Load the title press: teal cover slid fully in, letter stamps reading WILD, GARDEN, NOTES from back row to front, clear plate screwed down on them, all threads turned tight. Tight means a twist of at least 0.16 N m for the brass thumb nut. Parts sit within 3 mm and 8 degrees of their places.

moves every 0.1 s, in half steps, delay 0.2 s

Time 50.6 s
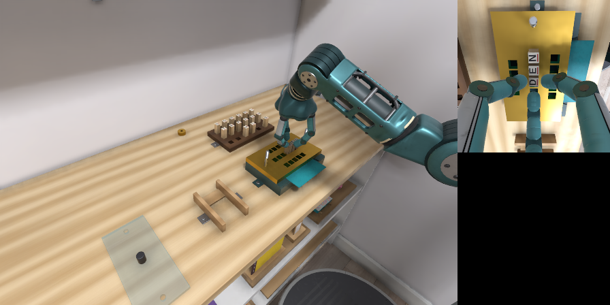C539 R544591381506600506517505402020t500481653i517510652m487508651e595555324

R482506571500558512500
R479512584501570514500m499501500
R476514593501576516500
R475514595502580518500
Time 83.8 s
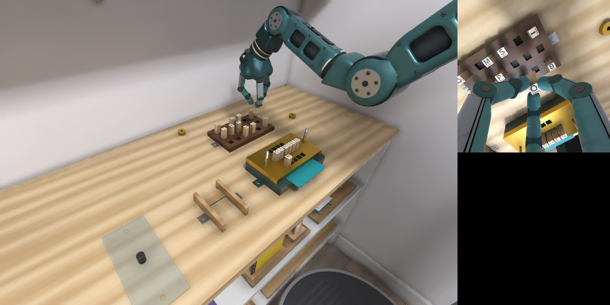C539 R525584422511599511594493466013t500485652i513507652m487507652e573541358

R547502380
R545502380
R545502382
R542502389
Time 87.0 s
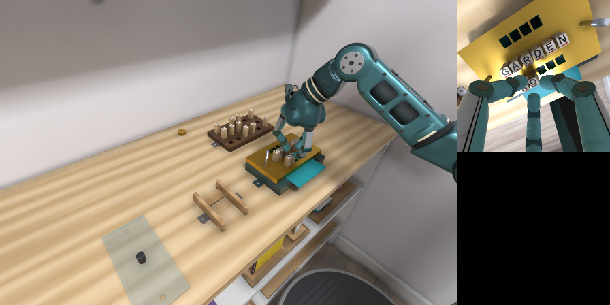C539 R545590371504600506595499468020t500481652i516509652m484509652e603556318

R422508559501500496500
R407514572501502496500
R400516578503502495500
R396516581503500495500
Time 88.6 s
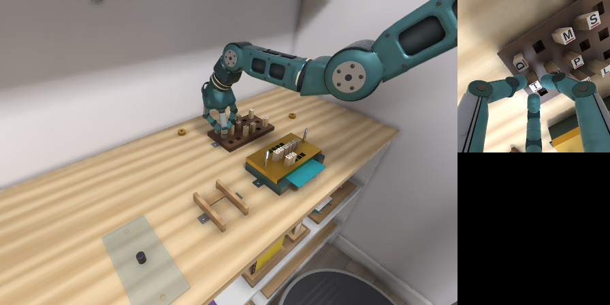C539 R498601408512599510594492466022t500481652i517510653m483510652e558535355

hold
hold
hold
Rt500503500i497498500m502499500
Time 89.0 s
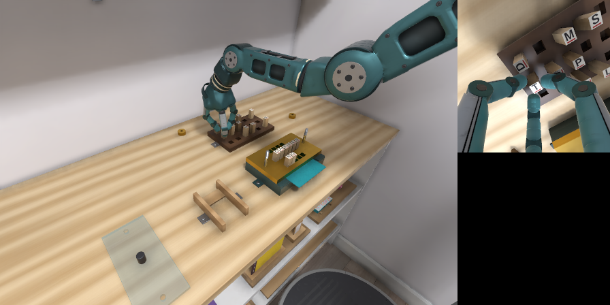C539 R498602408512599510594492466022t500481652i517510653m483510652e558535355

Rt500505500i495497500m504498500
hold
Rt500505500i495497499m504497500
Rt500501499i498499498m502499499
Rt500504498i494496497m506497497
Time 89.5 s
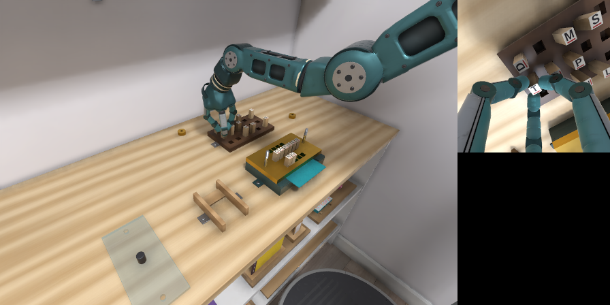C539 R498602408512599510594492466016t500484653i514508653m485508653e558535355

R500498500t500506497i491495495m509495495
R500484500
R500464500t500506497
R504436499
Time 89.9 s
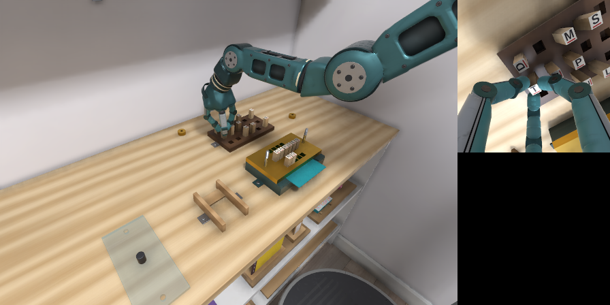C539 R498602408512599510594492466013t500485652i512507652m486508652e558535355

R511420494
R530426479
R552446463
R575472448
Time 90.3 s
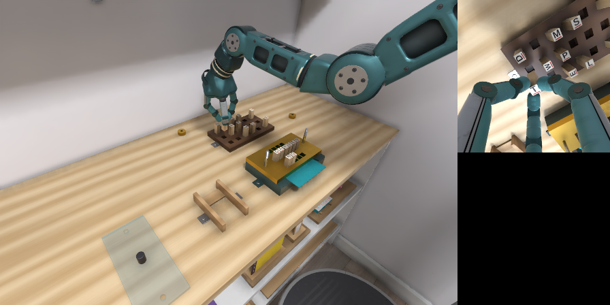C539 R498592408511599510594493467013t500486652i512507652m487508652e559536354

R593490436
R602500430
R603502428
R601502428
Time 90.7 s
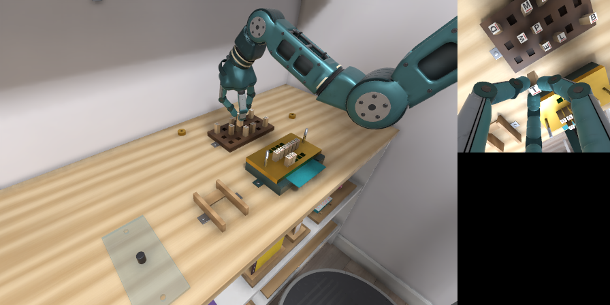C539 R512582398511599511594493467013t500486652i512507652m487508652e570546346

R602502430
R595502435
R585502439
R562502456
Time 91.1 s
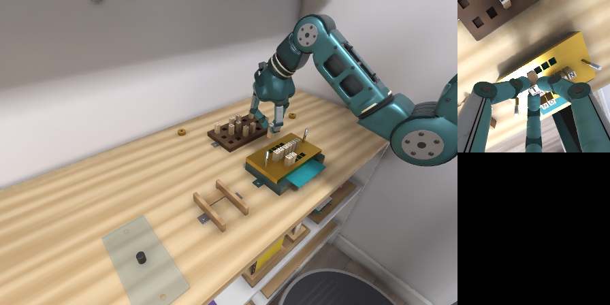C539 R531582385511599511594493466013t500486652i512507652m487508652e588554332

R539502473
R518500488
hold
hold
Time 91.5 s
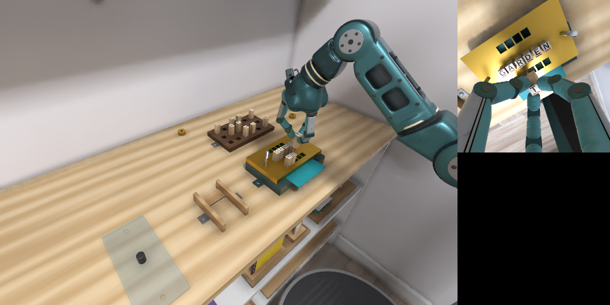C539 R547582374511599510594493466013t500486652i512507652m487508652e599556322

R500502500500500498500
hold
R500500500498500500500
R503504504491502506500
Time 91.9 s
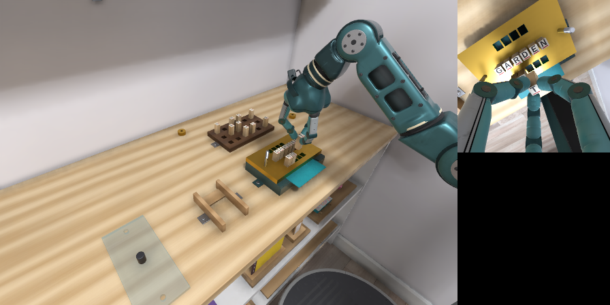C539 R548582373512599510594492466013t500486652i512507652m487508652e599556321

R504512507484504510500
R504530507485504507500
R503546504i493496496m508494495
R502548498
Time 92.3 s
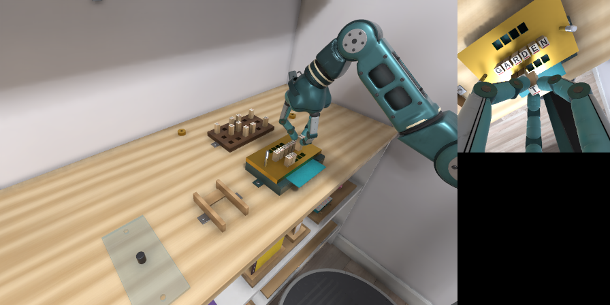C539 R548583373510599506594493466013t500486652i512507652m487508652e599556322

R500536498
R500520500
R500508500
R500502500500500502500i493496497m508494495
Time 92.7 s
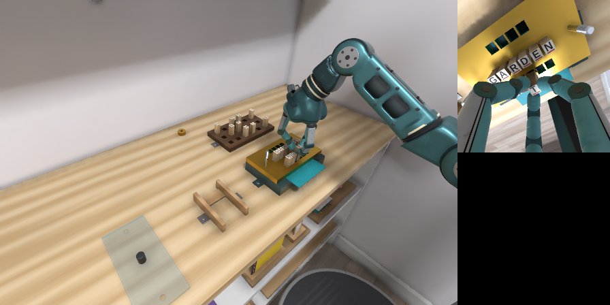C539 R548592374508600501593493465013t500486652i512507652m487508652e601556320

Rm508494495
Rm508494495
Rm508494496
Rt500504498i495497498m506495497
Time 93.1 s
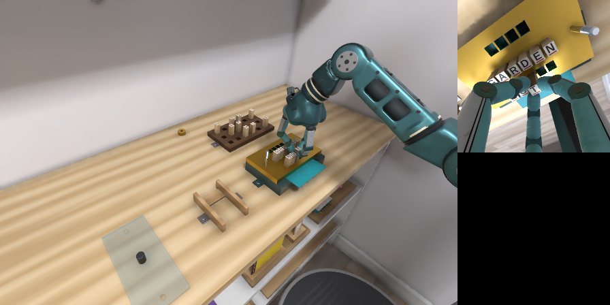C539 R548593374507600501594494465013t500486652i512507652m487508652e602556319

R500502500t500501499i498499499m502498499
R500506500t500499500i501500500m499500500
R500508500t500499500i501501500
R500508500t500498500i502501500m498501500
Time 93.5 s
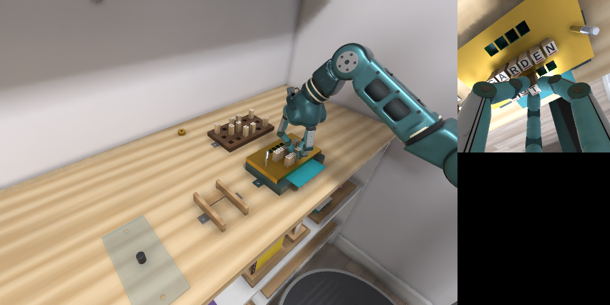C539 R548594374507600501594494465014t500485652i512507652m486508652e602556319

Rt500498500i502501500
R500496500t500498500
R500478500i503501500
R498464502500498500500t500499500
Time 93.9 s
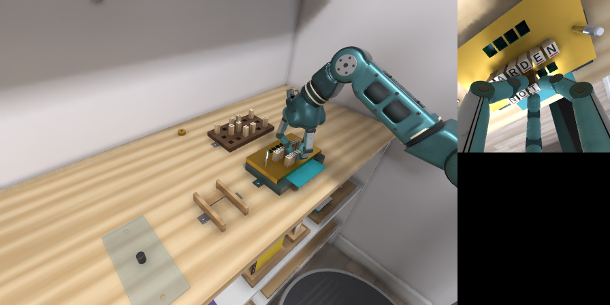C539 R548595374507600501594494465018t500483652i514508653m484509652e602556319

R494466509500490500500t500499500m499500500
R485480517502478500500
R470494535502460500500
R459506549504442499500
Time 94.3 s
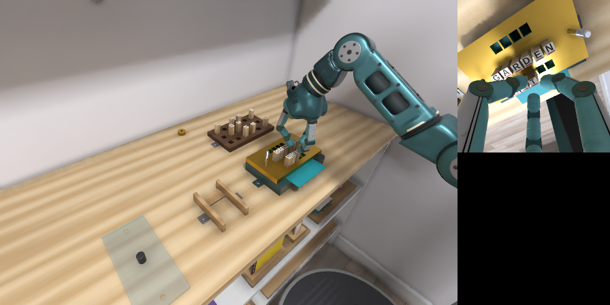C539 R547589375507600502595494470021t500481652i517510653m484509652e600556321

R451512561504428501500
R446514564505420503500
R445512569505418503500
R445512569505418503500
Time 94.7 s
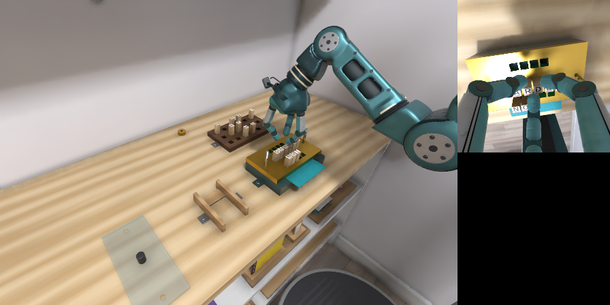C539 R539590385505600507599494513022t500481652i517510653m483510652e592554332

R445512569505418503500
R444512567505418503500
R448512564507422503500
R453512559506428501500
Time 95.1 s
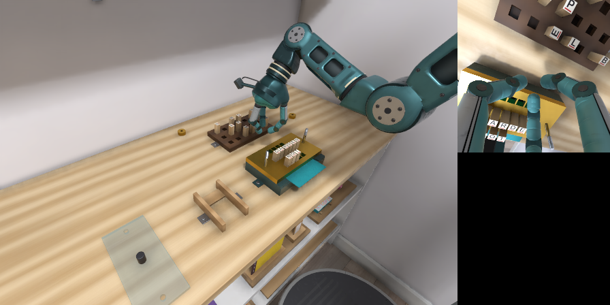C539 R527593400498599511575494566022t500481652i517510653m483510652e581548349

R464510544504446501500
R475510530502464502500
R488520513500482502500
R497528505
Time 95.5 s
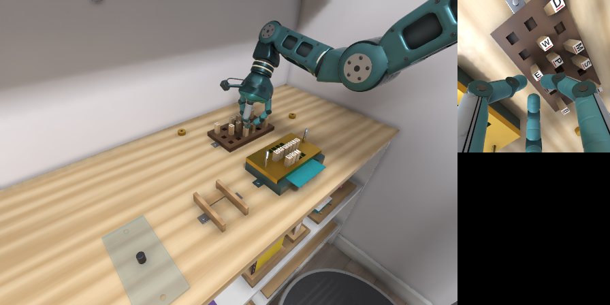C539 R518595411491599512539492592022t500481652i517510653m483510652e569535365

R502530500500498500500
R502524500
hold
R500504500
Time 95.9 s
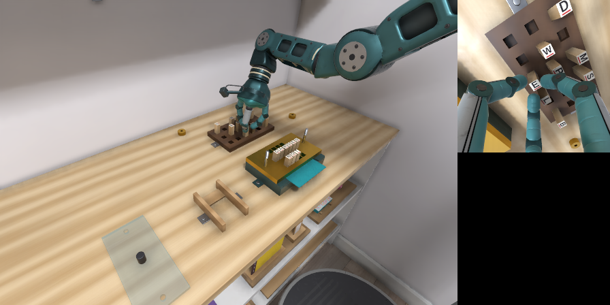C539 R517601412490599511533493594022t500481652i517510653m483510652e567531369

hold
hold
Rt500502500i497498500m502499500
Rt500504500i495497500m504498500
hold
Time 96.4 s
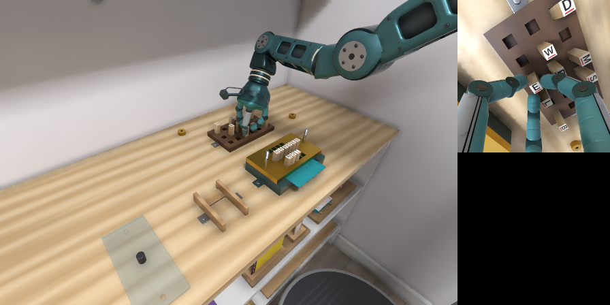C539 R517602412490599512534492594022t500481652i517510653m483510652e566531369

Rt500504500i495497500m504498500
Rt500501500i498499499m501499499
Rt500503498i494497496m505497497
R500498500t500506497i491495494m509495495
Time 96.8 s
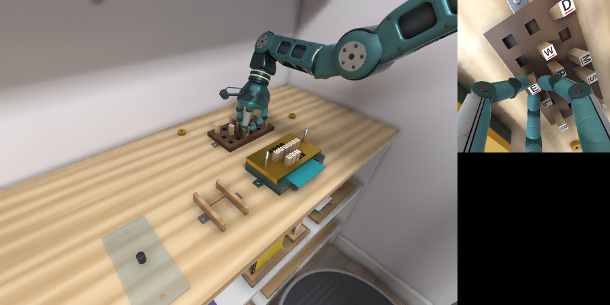C539 R517602412490599512534492594015t500484652i513508653m486508653e566531369

R500482500i492495496
R500458500500502500500i496498498
R504430497500506500500t500507497i499499500m508495496
R508414490500512500500m508495496
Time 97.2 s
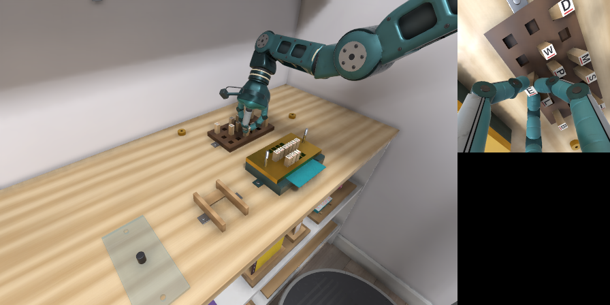C539 R517600412490599511533492594010t500485652i508505650m487507652e567531369

R523430475500530500500m507494496
R538454457500552500500m507494496
R553480442500572498500m507494496
R560494434500582500500m507494496
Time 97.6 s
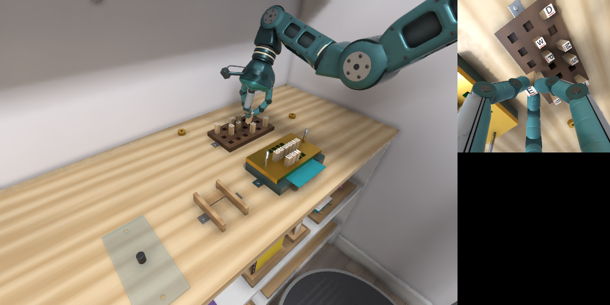C539 R519585410491599513543492590010t500485652i509505651m487507652e570536365

R565500429500586500500i499499500m507493496
R565500429500588500500m507493496
R563502430500588500500m507493496
R561502430500586500500m507493496
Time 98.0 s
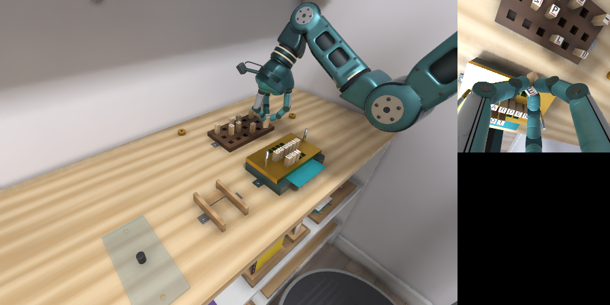C539 R531583397499599516584492554010t500485652i509505651m487507652e582549347

R560500434500582500500i499499499m507492496
R555500442500576500500m507492496
R542502457500556500500i500499500m506492496
R525502472500536500500m506492496
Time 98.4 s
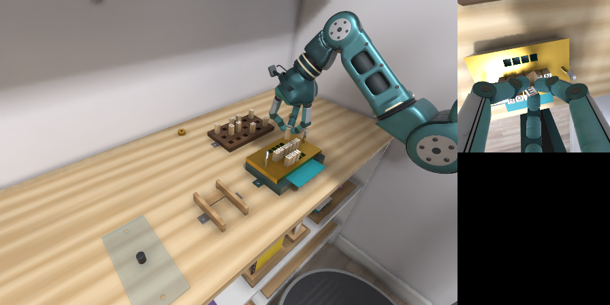C539 R543583384507599514600492502010t500485652i509505651m487507652e594555329

R512500487i500499500m506492496
R504500497500506498500i500499500m506492496
Rt500504498i501500500m504494497
Ri501500500m504494497
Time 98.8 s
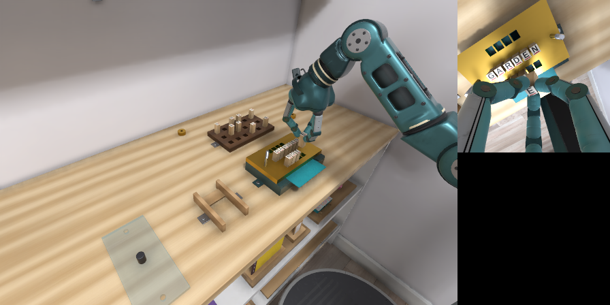C539 R551583376511599511594493466010t500485652i509505651m487507652e600556321

R502500500498498500500t500505498i501500500m505494497
R505504503491498508500t500504498i498499499m504496498
R507506507483498516500m503497498
R510508510480500521500m503497498
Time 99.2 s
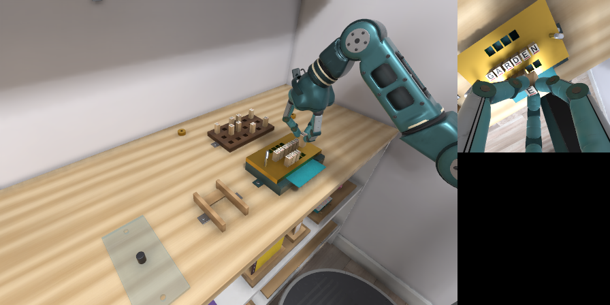C539 R551583376512599510594492466011t500484652i510506651m487507652e600556321

R510510510480500521500i501500500m503496498
R505526505486500513500i500500499m504495498
R502540502t500505498i498499499m505495497
R500540498t500504498i498499499m504496498
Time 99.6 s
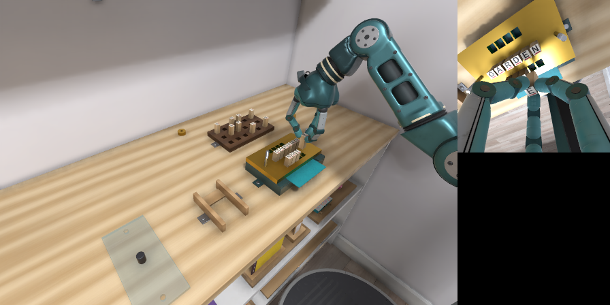C539 R553584377499600497594500467011t500484652i509505651m487508652e600556322

R500528500t500503499i500500501m503496498
R500518500t500504499m503496498
R500514500502500502500t500504498i499499499m504495497
Rt500504498m504496498
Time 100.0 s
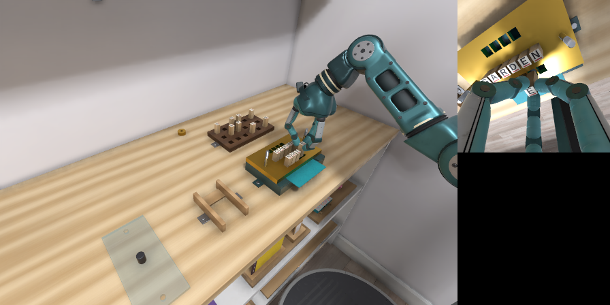C539 R553592377497600494594501467011t500484652i509505651m487508652e601556320

R500504500i499499499m503496498
Ri501500500m503496498
Rt500505498i499500500m504495498
Rt500504499m503496498
